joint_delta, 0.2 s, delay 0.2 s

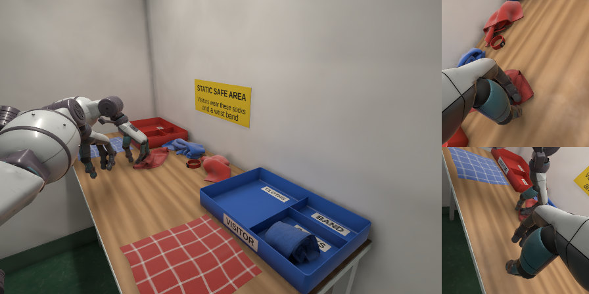R joints 38 41 -62 125 31 -66 28, 469 -5 92, 0 0 -100, 73 68 0, 42, tips 21 26 153, 30 89 155, 6 89 155. L joints 30 29 -32 98 37 -75 0, 632 157 30, -15 9 -98, -84 52 17, 9, tips 21 -43 153, 30 -73 154, 6 -73 154. Torso joints 570. Base. Camera 382 -884 477, 54 76 -36, 82 -57 1

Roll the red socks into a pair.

R500500500500500500500501t500500500i500501500m500499500 L500502505506506500500503t500502500i501498501m500497501 B500500500
